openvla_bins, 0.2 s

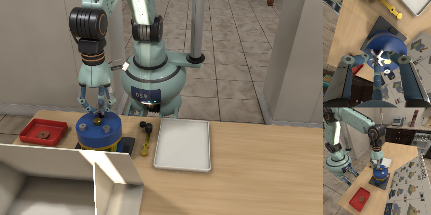R -182 -1 877, -1 82 57, -3 57 -82, 24, tips 0 -20 146, 18 9 147, -17 10 146. Base. Camera 661, 0 -82 -57

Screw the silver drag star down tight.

129 128 127 126 199 178 15 128 128 128 128 128 128 128 128 128 128 128 128
